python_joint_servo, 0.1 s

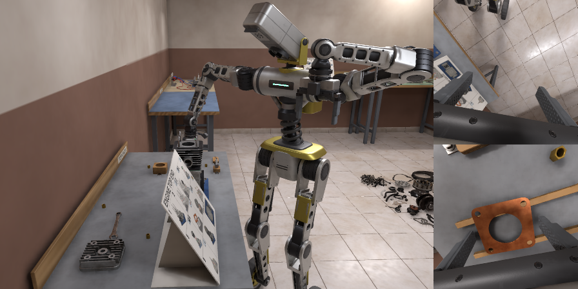R joints 73 106 -135 98 -96 29 -136, 116 -545 780, 0 0 -100, 77 64 0, 108. L joints 144 65 -119 121 -61 97 -128, 330 270 1182, 0 0 -100, 0 100 0, 110. Torso joints 483. Base. Camera 1298 727 1431, -70 -64 -32, -68 74 0
right.servo_j([1.268, 1.843, -2.351, 1.718, -1.668, 0.501, -2.369])
right.gripper.move(0.108)
left.servo_j([2.510, 1.131, -2.078, 2.112, -1.071, 1.696, -2.230])
left.gripper.move(0.110)
torso.move(0.483)
base.move(0.000, 0.000, 0.000)

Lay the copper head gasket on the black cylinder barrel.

right.servo_j([1.268, 1.843, -2.352, 1.718, -1.667, 0.500, -2.371])
right.gripper.move(0.068)
